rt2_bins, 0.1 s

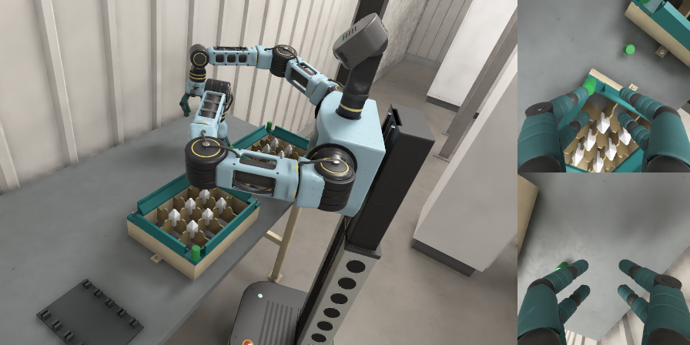R 574 -292 152, 0 0 -100, 98 20 0, 36, tips 19 -26 131, 19 26 131, -19 27 131, -19 -26 131. L 422 -36 150, 0 0 -100, -98 -21 0, 37, tips 18 26 131, 19 -27 131, -19 -27 131, -19 27 131. Base. Camera 173 852 760, 8 -82 -57, -96 -21 17

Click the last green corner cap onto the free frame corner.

0 128 128 128 128 128 128 172 128 128 128 128 128 128 128 128 128 128 128 128 128 128 128 128 128 128 170 128 128 128 128 128 128 128 128 128 128 128 128 124 133 118
